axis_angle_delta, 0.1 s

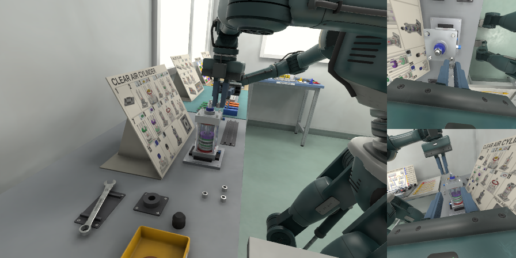R 424 -256 967, 12 99 -1, 99 -12 0, 40. L 420 -36 980, 2 1 -100, -98 21 -1, 12. Base. Camera 376 608 1143, 16 -92 -37, -98 -20 7

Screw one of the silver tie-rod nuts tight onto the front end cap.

right position: 0.0 0.0 0.0
left position: 0.0 0.0 -0.4; rotation: -0.04 -0.01 1.00 1.2; gripper: 0.0
base: 0.0 0.0 0.0
